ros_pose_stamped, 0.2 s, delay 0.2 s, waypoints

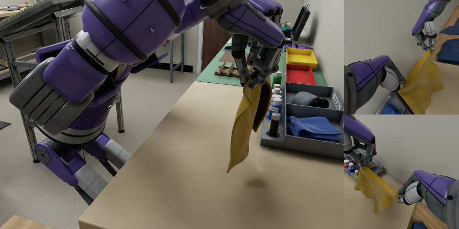R 517 -291 293, -4 17 -98, 97 24 0, 0, tips 13 39 125, 21 51 126, 7 51 126, -10 43 56. L 518 -131 306, 12 -7 -99, -86 49 -14, 0, tips 14 -41 124, 18 -49 125, 1 -51 125, -10 -43 56. Base. Camera 544 -778 455, -30 84 -45, 94 33 0
right_pose: {position: {x: 0.5166, y: -0.2913, z: 0.2926}, orientation: {x: -0.614, y: -0.784, z: -0.056, w: 0.069}}
right_gripper: {position: 0.0000}
right_thumb: {thumb_x: 0.0135, thumb_y: 0.0395, thumb_z: 0.1252}
right_index: {index_x: 0.0212, index_y: 0.0513, index_z: 0.1260}
right_middle: {middle_x: 0.0067, middle_y: 0.0506, middle_z: 0.1261}
right_ring: {ring_x: -0.0098, ring_y: 0.0427, ring_z: 0.0556}
left_pose: {position: {x: 0.5176, y: -0.1308, z: 0.3061}, orientation: {x: -0.502, y: 0.862, z: -0.063, w: 0.034}}
left_gripper: {position: 0.0000}
left_thumb: {thumb_x: 0.0142, thumb_y: -0.0405, thumb_z: 0.1236}
left_index: {index_x: 0.0177, index_y: -0.0488, index_z: 0.1245}
left_middle: {middle_x: 0.0014, middle_y: -0.0507, middle_z: 0.1247}
left_ring: {ring_x: -0.0099, ring_y: -0.0429, ring_z: 0.0557}
base: {forward: 0.0000, left: 0.0000, turn_left: 0.000}

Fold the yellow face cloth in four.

right_pose: {position: {x: 0.5154, y: -0.2923, z: 0.3023}, orientation: {x: -0.608, y: -0.791, z: -0.044, w: 0.056}}
right_gripper: {position: 0.0003}
right_thumb: {thumb_x: 0.0187, thumb_y: 0.0719, thumb_z: 0.1097}
right_index: {index_x: 0.0190, index_y: 0.0353, index_z: 0.1191}
right_middle: {middle_x: 0.0047, middle_y: 0.0354, middle_z: 0.1176}
right_ring: {ring_x: -0.0098, ring_y: 0.0427, ring_z: 0.0555}
left_pose: {position: {x: 0.5135, y: -0.1271, z: 0.3038}, orientation: {x: -0.500, y: 0.863, z: -0.058, w: 0.032}}
left_thumb: {thumb_x: 0.0181, thumb_y: -0.0663, thumb_z: 0.1114}
left_index: {index_x: 0.0196, index_y: -0.0375, index_z: 0.1195}
left_middle: {middle_x: 0.0054, middle_y: -0.0390, middle_z: 0.1177}
left_ring: {ring_x: -0.0099, ring_y: -0.0421, ring_z: 0.0564}
base: {forward: -0.0001, left: -0.0003, turn_left: 0.000}
